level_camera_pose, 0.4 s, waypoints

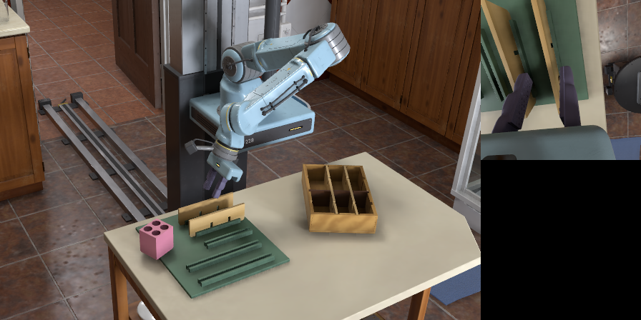R -51 940 1477, -38 89 -24, -53 0 85, 35. Base. Camera 1029, 2 50 86, 100 -3 0
R487735619462589476447500585035 B500500500

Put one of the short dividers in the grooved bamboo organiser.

R486744615461589476447500585015
